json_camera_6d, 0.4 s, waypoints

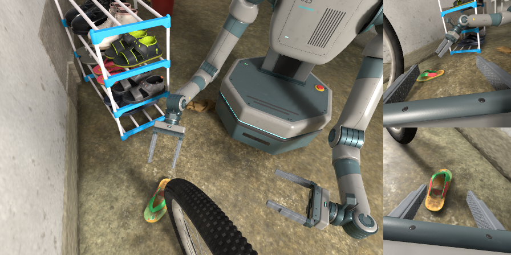R -125 145 847, -23 97 -6, -97 -22 7, 90. L 289 209 710, -88 -36 31, 47 -59 66, 128. Camera 893, 9 -63 -77
{"right": {"position": [-0.125, 0.145, 0.847], "rotation": [-0.057, -0.075, -0.996, -0.972, -0.224, 0.073], "gripper": 0.090}, "left": {"position": [0.289, 0.209, 0.710], "rotation": [0.053, -0.725, -0.687, 0.468, -0.589, 0.658], "gripper": 0.128}}

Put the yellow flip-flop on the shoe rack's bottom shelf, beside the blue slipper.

{"right": {"position": [-0.123, 0.163, 0.848], "rotation": [-0.059, -0.090, -0.994, -0.969, -0.235, 0.079], "gripper": 0.090}, "left": {"position": [0.289, 0.209, 0.710], "rotation": [0.054, -0.725, -0.686, 0.468, -0.589, 0.659], "gripper": 0.128}}
